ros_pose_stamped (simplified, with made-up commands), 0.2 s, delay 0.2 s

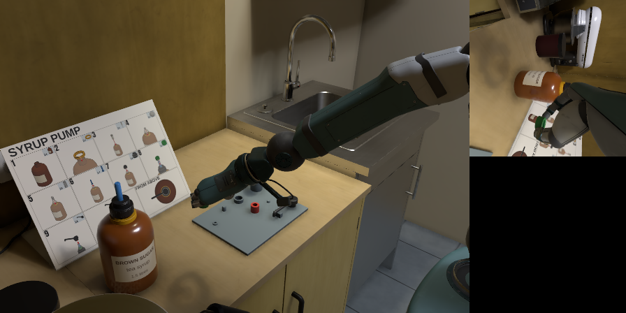R 574 273 970, 68 -20 -71, 29 96 0, 10, tips 15 29 124, 16 63 125, 6 45 65. Camera -4 781 1500, 61 -64 -48, -72 -69 0
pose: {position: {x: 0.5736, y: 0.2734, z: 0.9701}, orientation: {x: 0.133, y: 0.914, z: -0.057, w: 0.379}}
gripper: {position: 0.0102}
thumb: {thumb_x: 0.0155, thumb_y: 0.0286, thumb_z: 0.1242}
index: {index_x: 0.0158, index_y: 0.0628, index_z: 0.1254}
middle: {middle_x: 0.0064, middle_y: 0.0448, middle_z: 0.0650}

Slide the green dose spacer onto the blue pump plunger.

pose: {position: {x: 0.6027, y: 0.3392, z: 1.0409}, orientation: {x: 0.104, y: 0.918, z: -0.044, w: 0.381}}
gripper: {position: 0.0000}
thumb: {thumb_x: 0.0165, thumb_y: 0.0392, thumb_z: 0.1212}
index: {index_x: 0.0168, index_y: 0.0533, index_z: 0.1229}
middle: {middle_x: 0.0064, middle_y: 0.0451, middle_z: 0.0636}
